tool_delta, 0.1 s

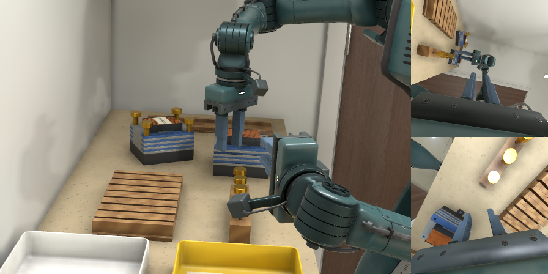R 68 444 1289, 1 100 0, -67 0 -74, 36. L 108 333 930, -23 -1 97, -1 -100 -1, 17. Base. Camera 553, 2 32 95, 100 -5 0

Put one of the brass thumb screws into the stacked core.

R519512500500500442500 L500500500 B500500500
